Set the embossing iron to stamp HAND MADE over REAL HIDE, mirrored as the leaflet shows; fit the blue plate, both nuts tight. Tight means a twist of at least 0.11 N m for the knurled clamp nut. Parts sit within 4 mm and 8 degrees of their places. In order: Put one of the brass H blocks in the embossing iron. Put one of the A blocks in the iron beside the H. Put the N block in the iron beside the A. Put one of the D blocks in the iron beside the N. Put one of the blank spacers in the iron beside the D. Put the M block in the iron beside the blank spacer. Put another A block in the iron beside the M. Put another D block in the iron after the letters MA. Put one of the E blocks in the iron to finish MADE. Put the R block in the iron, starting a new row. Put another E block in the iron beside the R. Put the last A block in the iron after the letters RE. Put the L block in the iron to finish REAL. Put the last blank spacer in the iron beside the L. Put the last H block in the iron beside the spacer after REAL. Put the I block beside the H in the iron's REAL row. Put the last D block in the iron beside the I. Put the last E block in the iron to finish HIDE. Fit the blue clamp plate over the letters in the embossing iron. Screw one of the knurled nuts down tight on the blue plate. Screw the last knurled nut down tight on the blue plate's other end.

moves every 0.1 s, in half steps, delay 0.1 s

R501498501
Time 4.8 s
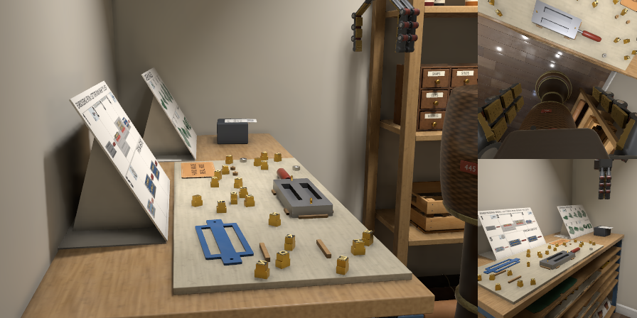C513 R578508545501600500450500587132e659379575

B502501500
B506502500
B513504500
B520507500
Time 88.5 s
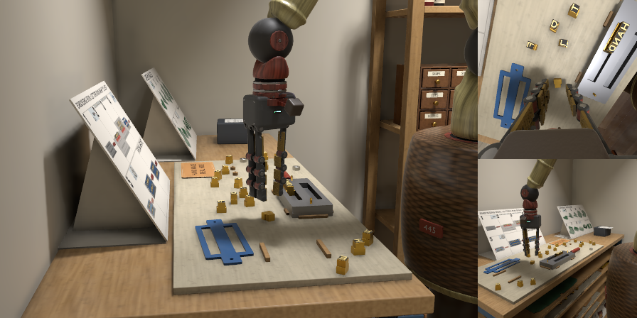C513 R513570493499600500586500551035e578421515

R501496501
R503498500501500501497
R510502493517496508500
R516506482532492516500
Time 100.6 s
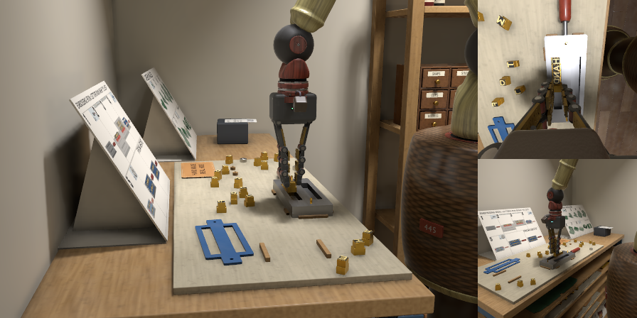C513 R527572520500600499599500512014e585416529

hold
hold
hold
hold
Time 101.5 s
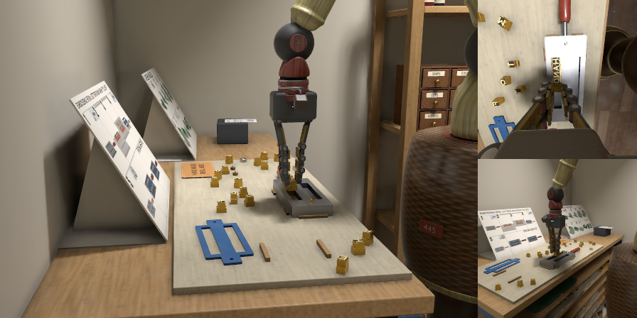C513 R527571520500600499599500512014e586415529

hold
hold
R500496500503500500500
R499500499
R499502499
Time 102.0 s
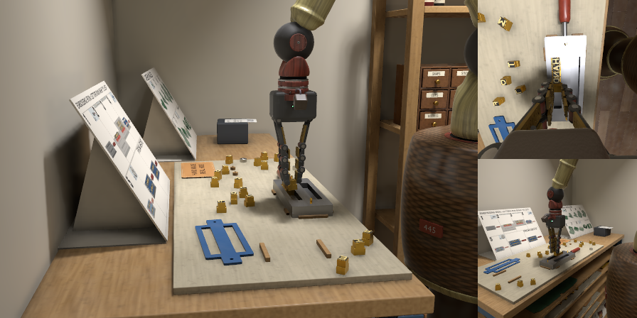C513 R527571520501600500599499512014e586415529

R501506501
R501506501
R503506503
R503506503
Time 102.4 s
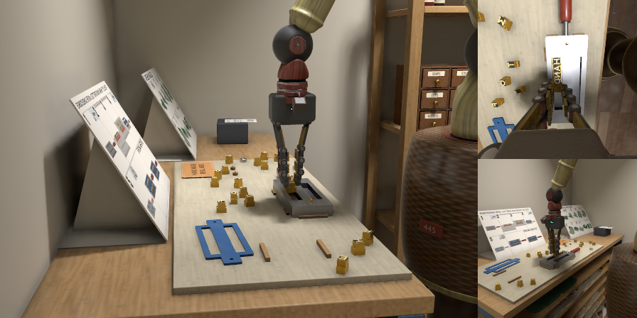C513 R527573520501600501599499512014e584416529

R503506503
R503504503
hold
R503502503
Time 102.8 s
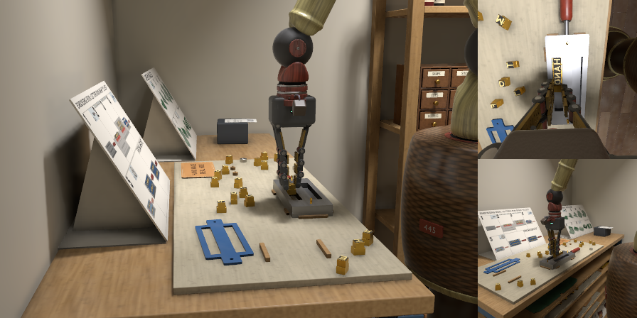C513 R527574520500600501599499512014e583417529

hold
hold
R501498501
hold
hold
hold
R501496501
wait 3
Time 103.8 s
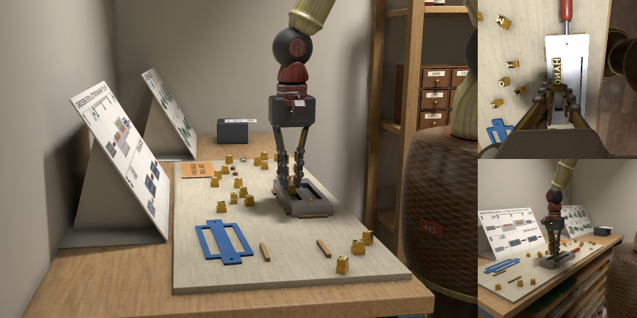C513 R527574520501600501599499512014e583417529

R501498501500500500514
R501498501500500500512
hold
hold
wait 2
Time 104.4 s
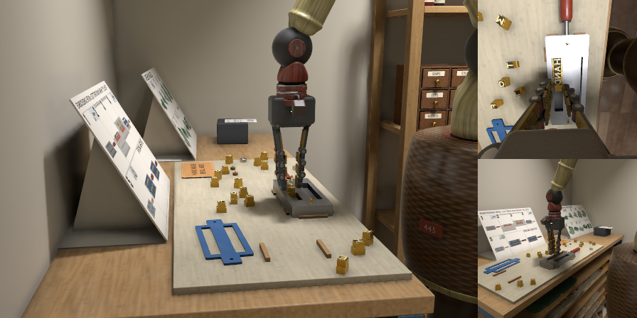C513 R527574520501600501599499512026e583417529

R500492503500498500500
R491480513500488500500
R476468529500474500500
R456468554500454500500
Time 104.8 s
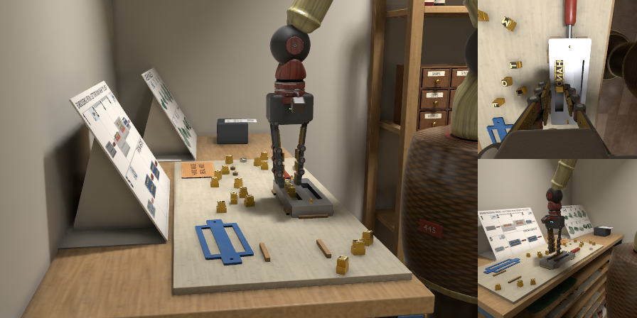C513 R525572522501600501598499518026e584417529

R439478572499440499500
R433490579499432499500
R430496579500430500500
R431500578501430501500
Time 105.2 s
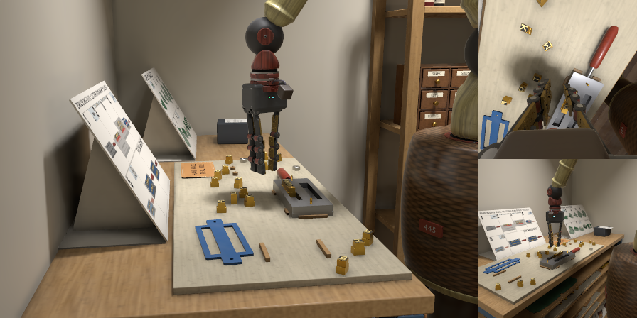C513 R512568536502600499581499558026e580418536

R437506572501434501500
R453518554501450501500
R472524534503468503500
R491516513
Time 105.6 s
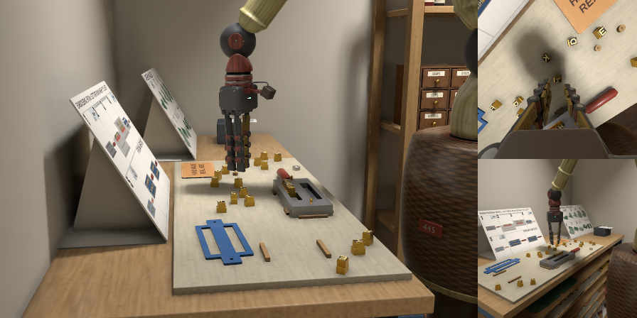C513 R499571549502600499551500586026e570424543

R501502501501496501500
R504496498
hold
R503502500
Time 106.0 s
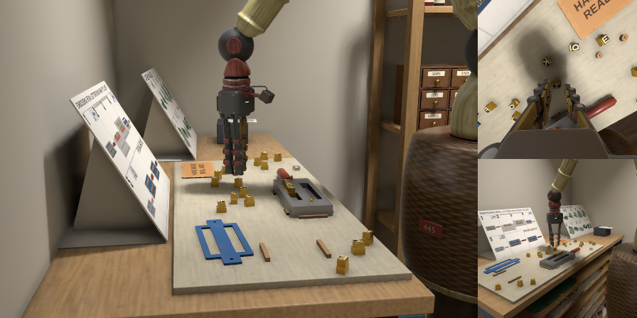C513 R498573550501600500548499588026e568426544

R503514497500500503500
R504524496
R506522497
R504514498500500500485
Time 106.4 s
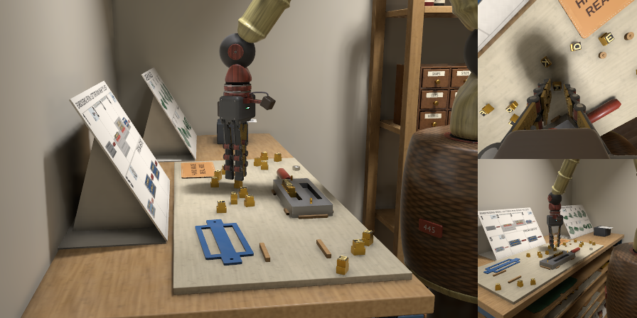C513 R498577550501600500548500588026e567428544

hold
hold
hold
hold
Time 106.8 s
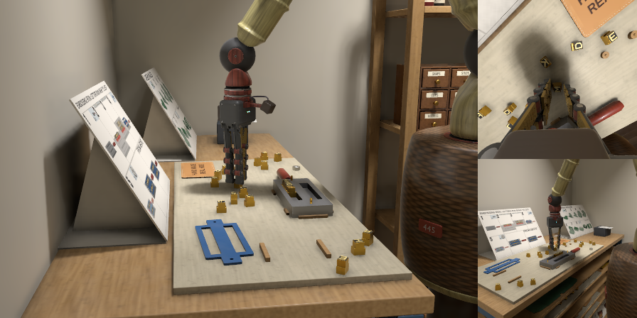C513 R499578550501600500548500588024e566429544

hold
R501498499
R501498499501500501495
R501494499
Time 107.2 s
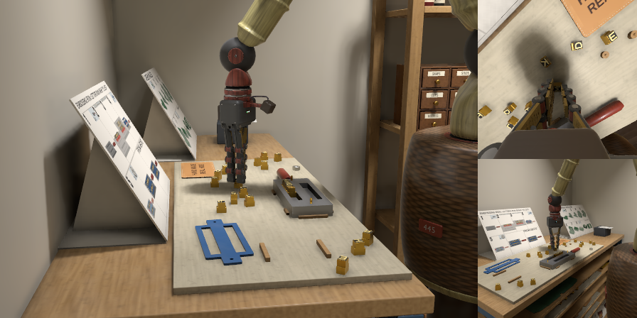C513 R499578550501600500548500588014e566429544

R503476500
R506456497499502501500
R515442484499512501500
R531444466499526499500
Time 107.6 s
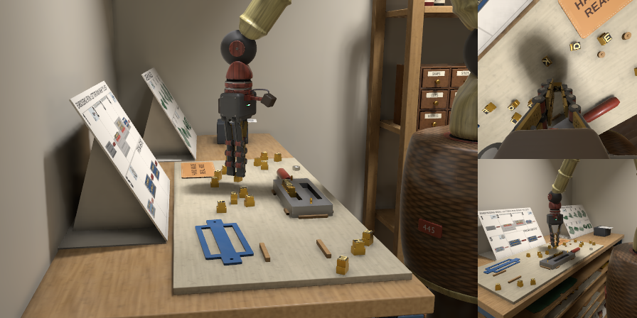C513 R499573549500600500549500587014e569426543

R550458440500546497500
R565476421500560497500
R573490412500568500500
R574496413499570499500
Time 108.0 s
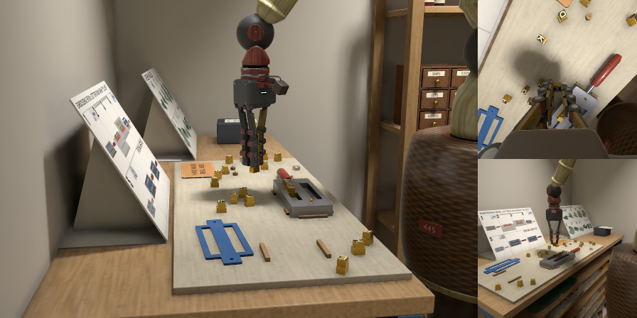C513 R510566537500600501576499565014e578419538

R574500413499570499500
R569502419497566500500
R551508438497550500500
R535512462497532497500
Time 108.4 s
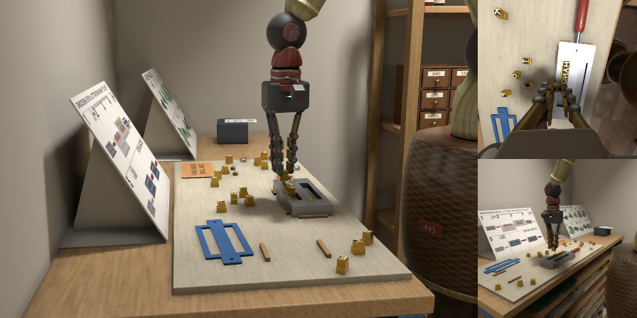C513 R525566520500600501598500522014e587414530

R515508484
R504502496499504499500
hold
hold
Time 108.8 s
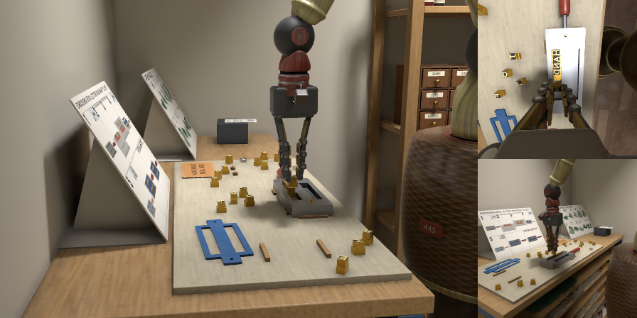C513 R527568516501600500599499512014e588414527

hold
R501500501500500503500
R501504501
R503508500
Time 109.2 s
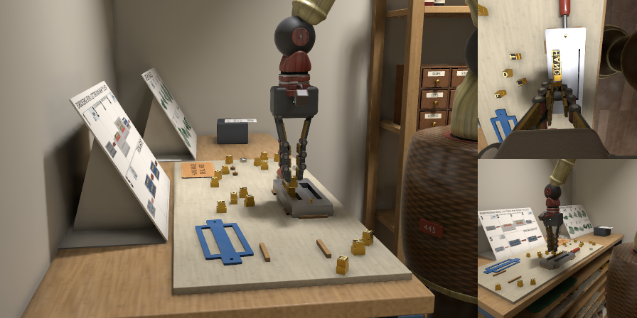C513 R527569516500600500599500512014e588414528

R503508500
R501506501
R502506504
R502506504
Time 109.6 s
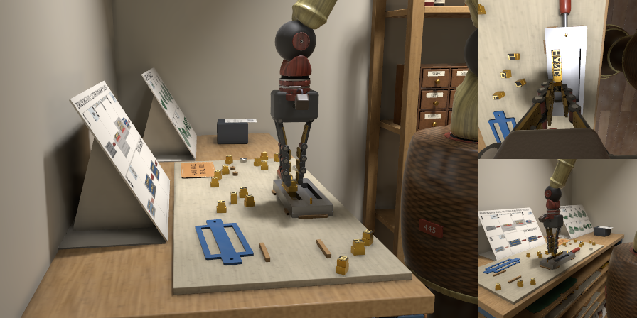C513 R527571516500600500599500512014e587415527

R503508503
R501506501
R500506503
R500506503
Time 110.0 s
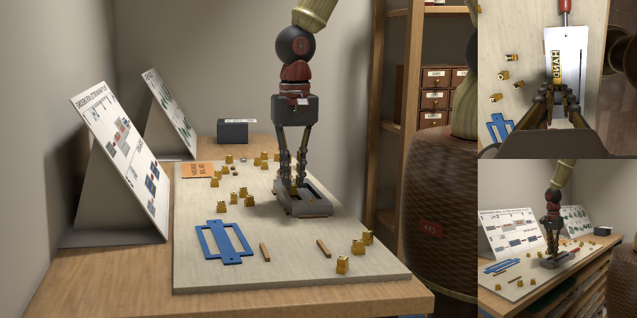C513 R527573517500600500599500512014e585417527

R501506501
hold
hold
R501498501
hold
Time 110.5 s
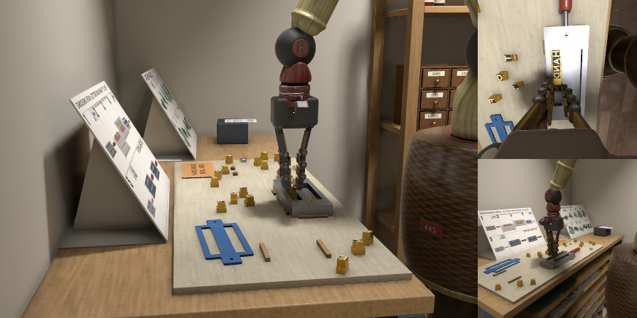C513 R527574517500600500599500512014e584417527

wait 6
R501498501500500500514
R501498501500500500512
hold
hold
hold
hold
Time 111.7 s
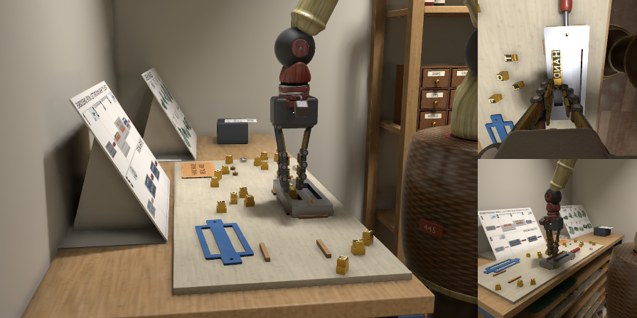C513 R527574517500600500599500512023e584417527

R503496500
R501484514
R497468533499502501500
R493466564499506501500
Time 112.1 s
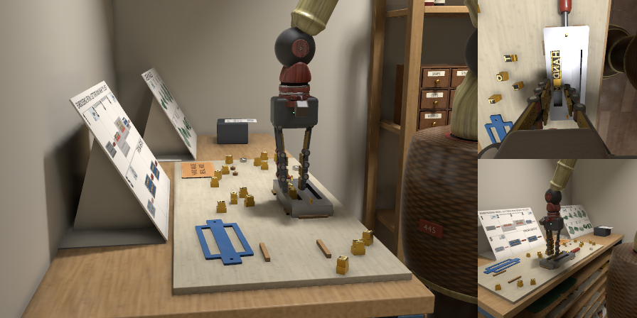C513 R527573518500600500599499512026e585417528

R491474592500508500500
R490486608501508499500
R488492611501508499500
R488498611501510499500
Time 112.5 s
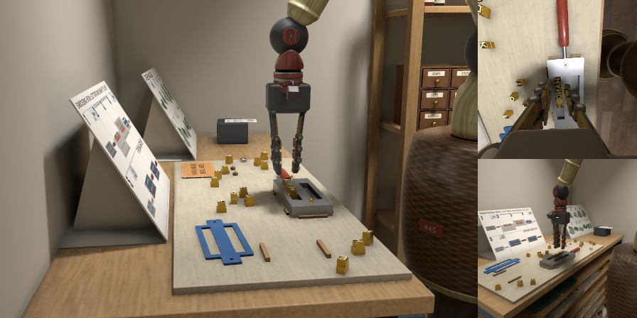C513 R525568534500600499600500507026e587414536

R489498609503510500500
R489496609503508500500
R489494609503508500500
R491496611503508500500
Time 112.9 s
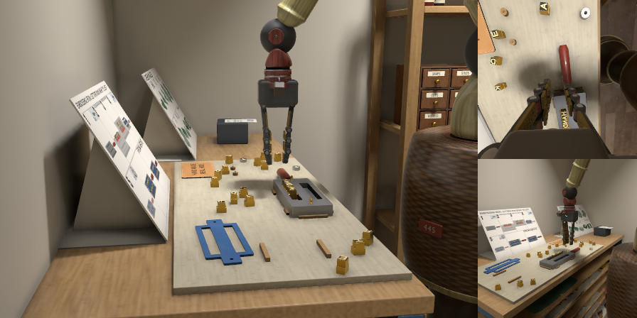C513 R521568557500600499600500501026e585416547

R491498611503508500500
R489500609503508500500
R490504608503510500500
R492510588503508500500
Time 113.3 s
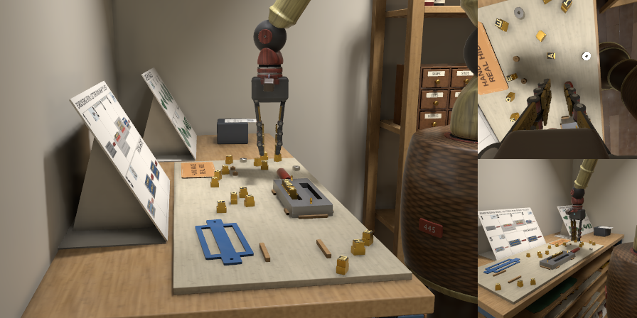C513 R518568580501600499600499495026e582419558

R496516561
R497514530503502500500
hold
R503498500
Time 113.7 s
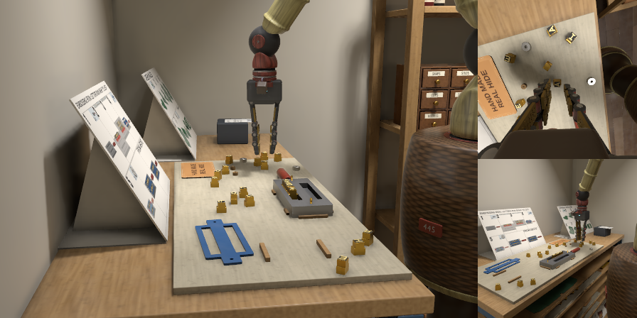C513 R516571594501600499600499491026e579423565

hold
hold
hold
R503516497501504501500
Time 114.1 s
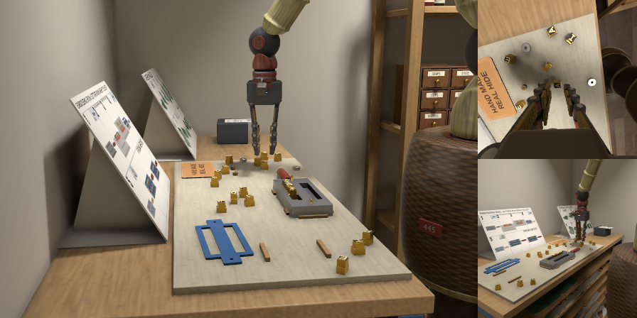C513 R516571594501600500600499491026e579423565

R504534496501508501500
R504534496
R503520497499502501485
R503506500
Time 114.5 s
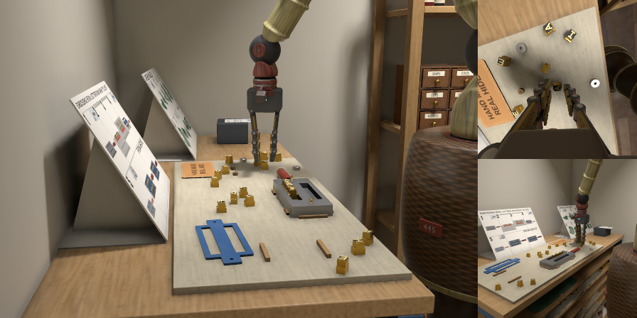C513 R516577594501600500599499487026e576426566

hold
R503496500
hold
hold
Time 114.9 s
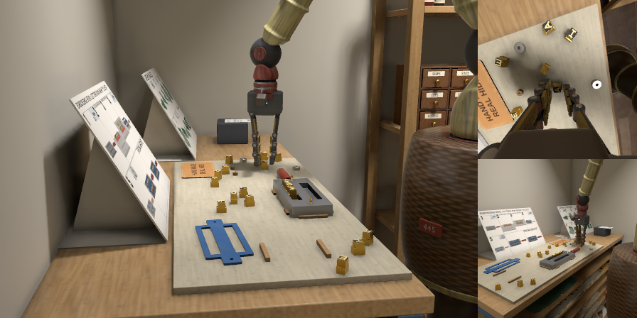C513 R516578594500600499599500487022e576427567

hold
hold
R501494499500500500495
R503476500
R504458496
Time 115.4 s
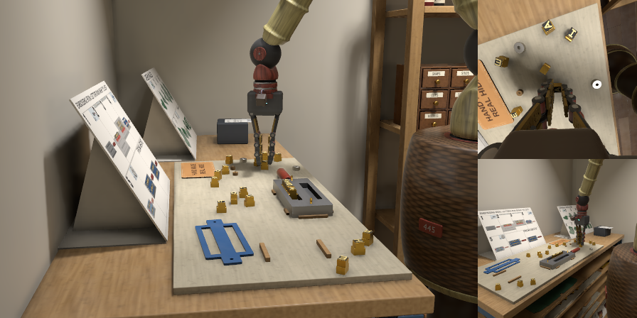C513 R516578594500600499599500487014e576427567

R505444480500498500500
R508444459500496500500
R510456427500492500500
R514474399500490500500
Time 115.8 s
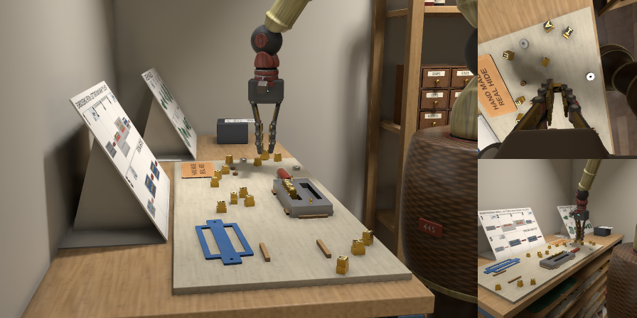C513 R517569590500600500599500488014e581421562

R515490383500490500500
R515494383499490499500
R516498385499490499500
R515496386497490500500
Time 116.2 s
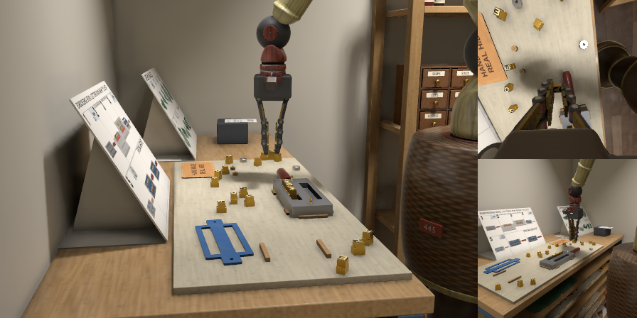C513 R520566568500600501600500495014e586416550

R516498385497490500500
R516496385497490500500
R516498385497490500500
R516498385497490500500
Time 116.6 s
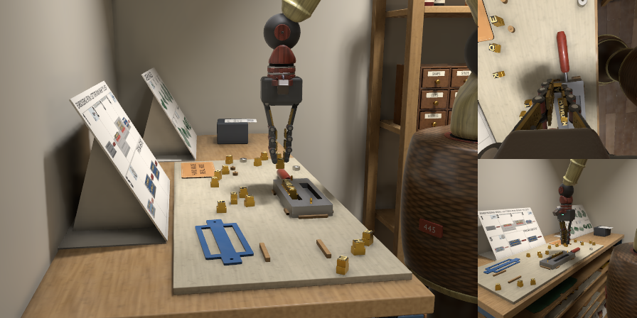C513 R524566544500600501600500503014e588414540

R516500385496490499500
R515502389497490500500
R511508415497492500500
R509512446
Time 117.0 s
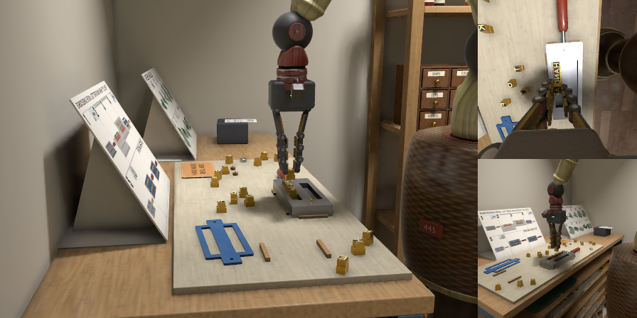C513 R527566520500600501599500510014e590414529

R503506476
hold
R501498501
hold
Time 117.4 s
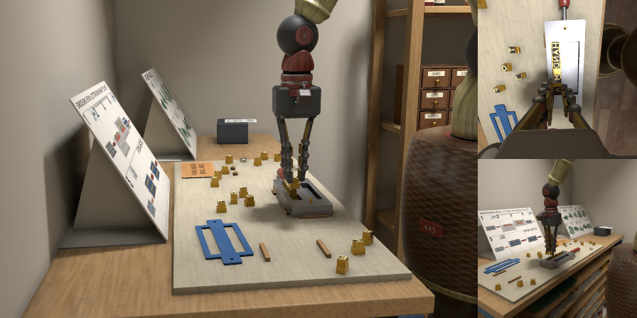C513 R528568513500600500599500512014e589415526

hold
hold
R501498501
R501502501
R501506501500498500500
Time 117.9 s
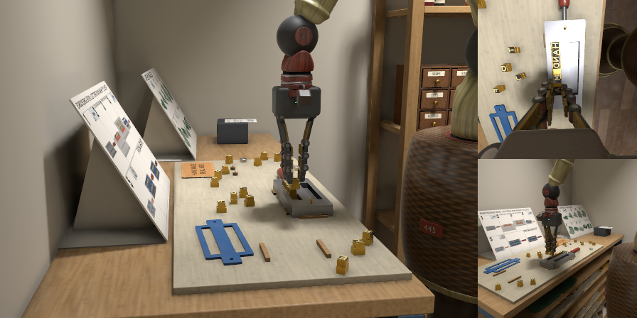C513 R528568513500600500599500512014e589415526

R501508501
R500508503
R502508504
R502506504
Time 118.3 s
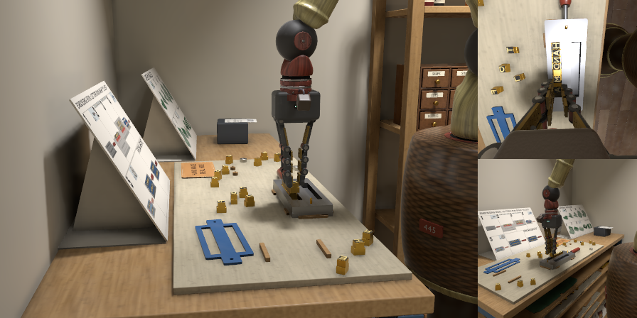C513 R528571513501600500599499513014e587416526

R502506504
R501506501
R501508501
R501508501
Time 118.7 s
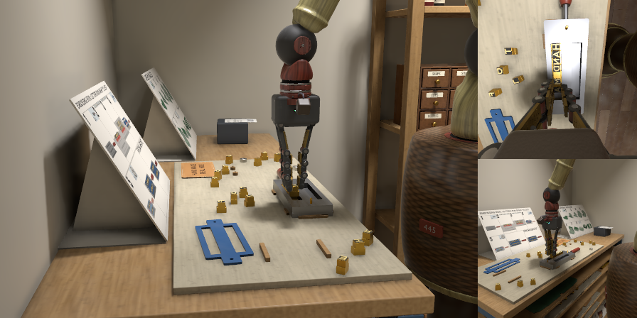C513 R528573513501600500599499513014e586417526

R501506501
R501504501
hold
hold
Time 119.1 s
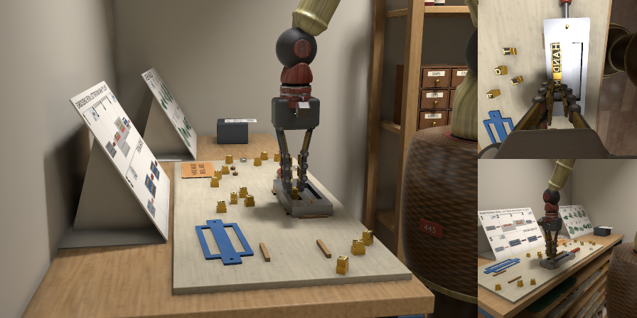C513 R528574514500600500599500513014e585418526

R501496501
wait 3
R501498501500500500514
R501498501500500500512
hold
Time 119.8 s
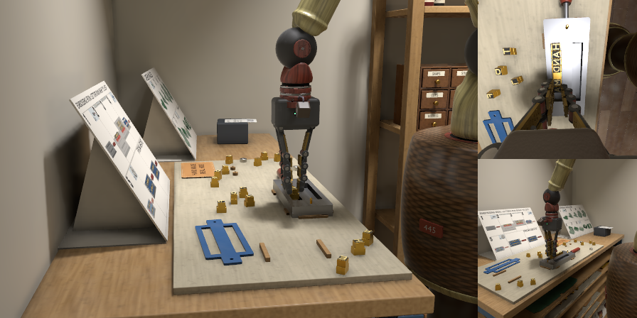C513 R528574514501600500599499513014e585418526

hold
hold
hold
R497490506500496500500
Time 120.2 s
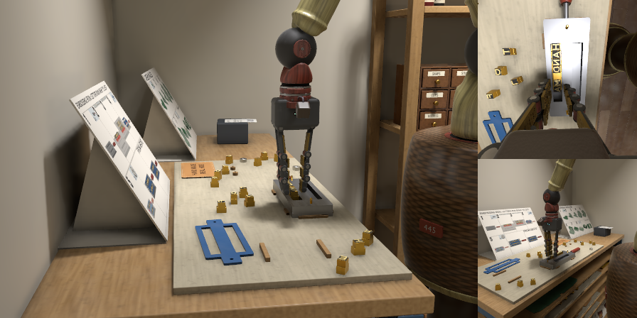C513 R528574514501600500599499513026e585418526

R487474520500488500500
R472464542500476500500
R453470569500462500500
R440482586500450500500
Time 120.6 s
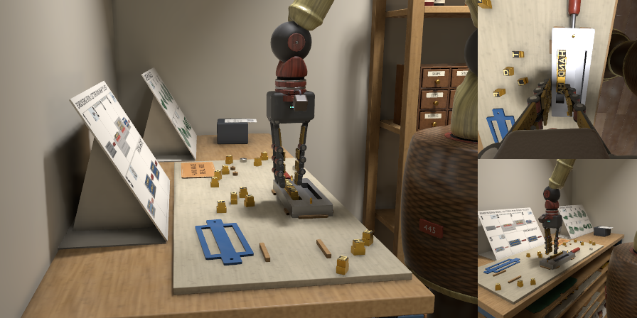C513 R524570518500600500598500522026e586416528

R432490595500444500500
R432494595500444500500
R436496593501444501500
R436496593503444503500
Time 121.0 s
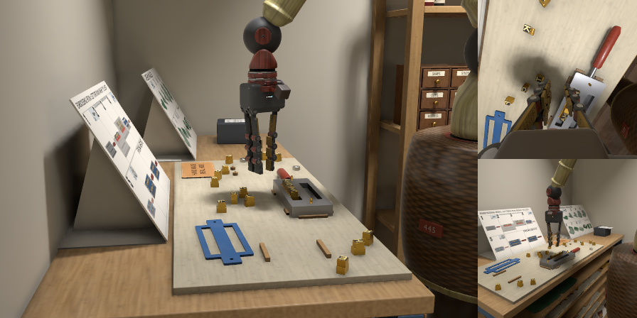C513 R510568536501600499583500556026e579420537

R436496593503444503500
R435498592501444501500
R435502592501442501500
R441510582504448501500
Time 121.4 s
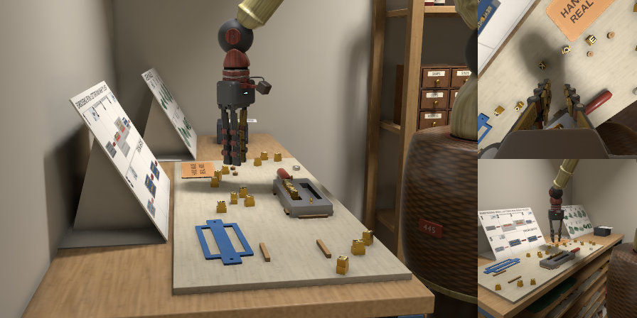C513 R496568555501600499553501585026e570426546

R459522560503462503500
R477524534501478501500
R493514513
hold
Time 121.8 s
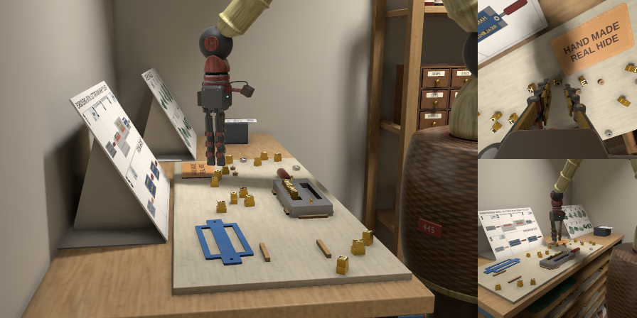C513 R486572569501600499527501596026e562433553

hold
R504496498501500501500
R504502498501504501500
R503516497501512501500
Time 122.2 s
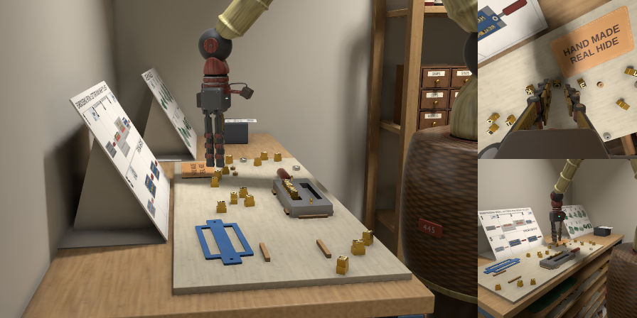C513 R485573569501600500526500597026e562434553

R504524496501516501500
R503522497
R504512498500504500485
R503502500
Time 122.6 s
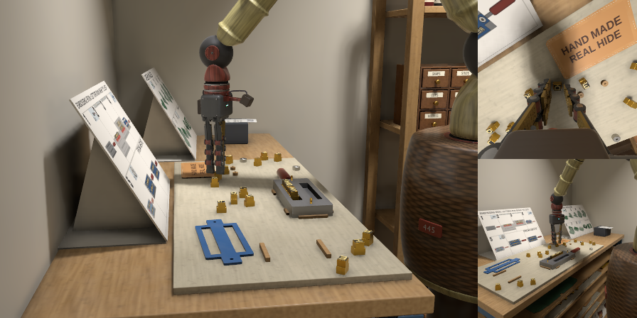C513 R485577568500600501534499594026e560436553

hold
hold
hold
hold
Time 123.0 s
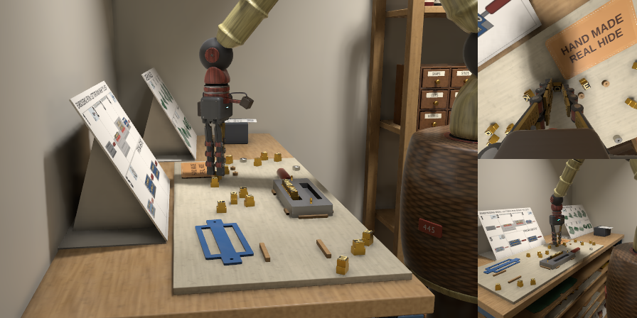C513 R486578568501600500535499594017e560436553

R501490499
R501472499499500501495
R507454493499494501500
R519442479500480500500
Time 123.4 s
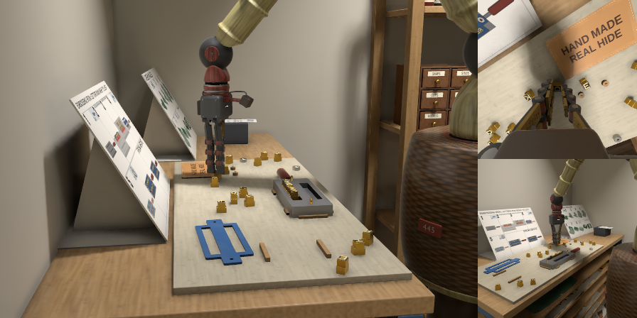C513 R485576568500600500534500594014e561435553

R535446456501458499500
R551460427501432499500
R564478407500412500500
R571492399500404500500
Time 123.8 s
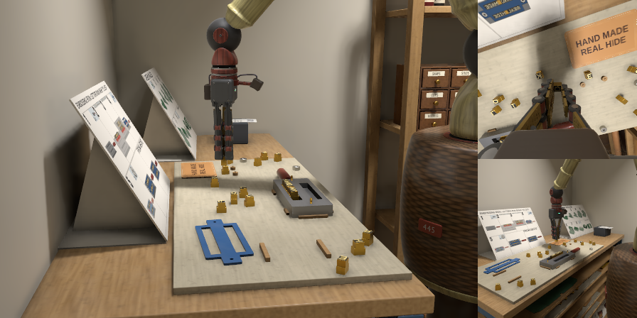C513 R492566560500600500506500600014e569426548

R572496401500402497500
R571498402500402497500
R571498402499402499500
R569498401499402499500
